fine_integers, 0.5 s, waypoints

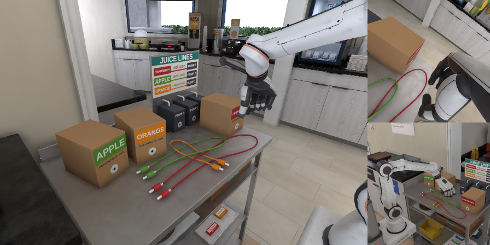R 504 -200 173, 10 7 -99, 7 -100 -7, 15, tips 24 40 155, 25 90 157, 9 62 105, -14 57 94, -31 55 85. Base. Camera 172 521 504, 62 -66 -44, -72 -69 2
50439,-19962,17338,-30662,-998,-1531,1465,2403,4031,15455,2492,9029,15678,927,6221,10511,-1421,5716,9365,-3057,5531,8461,0,0,0

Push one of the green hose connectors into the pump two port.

50261,-31664,9117,-30964,5619,-2687,1365,2417,4201,15442,2493,8863,15627,925,6230,10511,-1426,5720,9315,-2945,5554,8435,-8,-18,0
